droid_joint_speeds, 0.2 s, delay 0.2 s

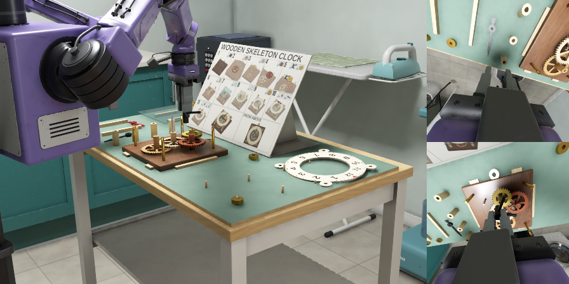R joints 128 -13 33 69 0 -73 74, 545 28 136, 0 0 -100, -24 -97 0, 14. L joints 142 48 32 119 -45 -76 67, 440 240 131, 0 0 -100, -5 -100 0, 30. Torso joints 753. Base. Camera -486 -1072 501, 69 66 -30, 69 -73 -2

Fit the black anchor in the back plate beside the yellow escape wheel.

[-0.24, 0.08, 0.24, -0.16, -0.34, -0.14, 0.36, 1.00, -0.01, 0.01, -0.01, 0.01, -0.02, 0.02, 0.00, 0.68, 0.007, 0.000, 0.000, 0.00]
